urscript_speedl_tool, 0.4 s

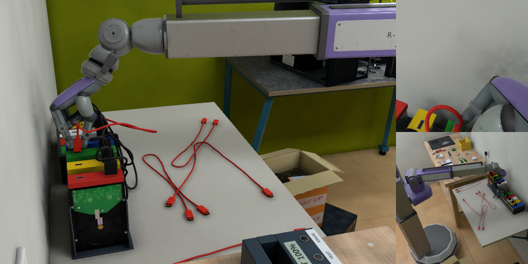R -240 420 820, 14 93 -35, -98 8 -19, 0, tips 10 33 123, 17 56 121, 7 33 70, -8 29 64, -17 31 56. Base. Camera 604, 1 43 90, 100 -2 0

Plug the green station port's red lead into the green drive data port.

speedl(in_tool([-0.008, -0.005, -0.002, -0.10, 0.02, 0.09]), a=5)
rq_move(255)
set_thumb([0.000, 0.000, 0.000])
set_index([0.000, 0.003, 0.003])
set_middle([0.000, 0.000, 0.000])
set_ring([0.000, 0.000, 0.000])
set_little([0.000, 0.000, 0.000])
set_base([0.000, 0.000, 0.000])
